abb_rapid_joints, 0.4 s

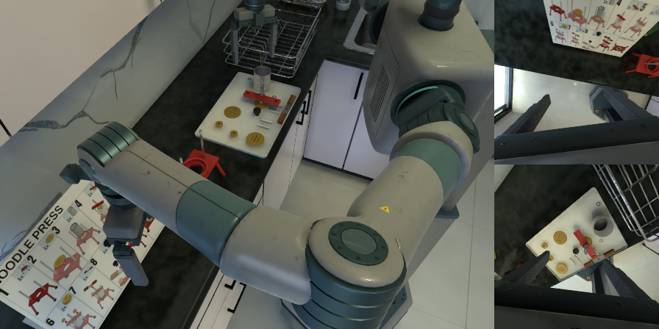R joints 49 81 -51 122 -87 84 -78, 438 -420 1073, -1 21 -98, -90 -43 -8, 128. L joints 124 55 -122 96 -72 86 -146, 600 411 1231, 0 0 -100, 0 -100 0, 128. Torso joints 854. Camera 397 749 1891, 3 -64 -77, -100 -6 0
T_ROB_R: MoveAbsJ [48.9,80.9,-51.5,121.9,-86.8,84.1,-77.6], vmax, fine, tool0;
T_ROB_R: g_MoveTo 128.0;
T_ROB_L: MoveAbsJ [124.3,55.3,-121.7,95.7,-71.7,85.8,-145.6], vmax, fine, tool0;
T_ROB_L: g_MoveTo 128.0;
Set_torso [854.2];

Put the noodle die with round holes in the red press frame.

T_ROB_R: MoveAbsJ [62.3,73.5,-64.0,120.5,-89.7,87.4,-62.6], vmax, fine, tool0;
T_ROB_L: MoveAbsJ [124.3,55.3,-121.7,95.8,-71.7,85.8,-145.5], vmax, fine, tool0;
